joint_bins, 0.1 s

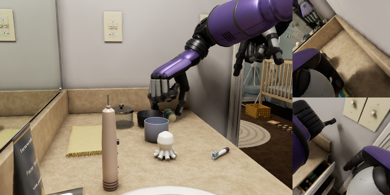R joints -28 1 -37 143 139 104 -79, 338 -180 214, 24 36 -90, 24 -92 -31, 122, tips 26 -19 216, 27 183 217, 11 76 130, -17 70 116, -37 68 104. L joints 45 -13 -87 59 7 -76 84, 664 -230 39, -1 6 -100, -100 -2 1, 31, tips 27 -42 218, 26 -121 219, 11 -76 130, -18 -70 116, -37 -69 104. Torso joints 806. Camera 894 695 290, -15 -97 -21, -99 15 0

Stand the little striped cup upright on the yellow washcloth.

128 128 128 128 128 128 128 185 128 128 128 128 128 128 128 128 128 128 128 128 128 128 128 127 127 128 126 127 129 128 46 128 128 128 128 128 128 128 128 128 128 128 128 128 128 128 128
